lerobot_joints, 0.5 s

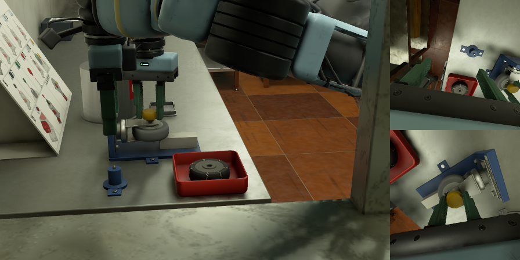R joints 148 10 -119 84 -58 73 159, 528 -36 84, 0 0 -100, 99 -13 0, 31. L joints 142 32 -102 84 -70 94 -120, 559 185 155, 0 0 -100, 16 -99 -1, 92. Torso joints 389. Camera 374 1003 451, 6 -93 -36, -100 -6 -1
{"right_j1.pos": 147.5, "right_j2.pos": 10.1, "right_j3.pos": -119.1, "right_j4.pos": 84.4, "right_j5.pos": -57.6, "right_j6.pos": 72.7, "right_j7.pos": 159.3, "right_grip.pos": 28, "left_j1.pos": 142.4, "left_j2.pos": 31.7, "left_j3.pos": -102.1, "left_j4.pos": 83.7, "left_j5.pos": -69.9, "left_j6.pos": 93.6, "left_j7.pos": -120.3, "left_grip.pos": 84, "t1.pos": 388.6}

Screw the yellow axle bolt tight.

{"right_j1.pos": 147.8, "right_j2.pos": 10.3, "right_j3.pos": -119.2, "right_j4.pos": 85.2, "right_j5.pos": -57.8, "right_j6.pos": 71.9, "right_j7.pos": 160.6, "right_grip.pos": 37, "left_j1.pos": 142.4, "left_j2.pos": 31.7, "left_j3.pos": -102.1, "left_j4.pos": 83.7, "left_j5.pos": -69.9, "left_j6.pos": 93.6, "left_j7.pos": -120.3, "left_grip.pos": 84, "t1.pos": 388.6}
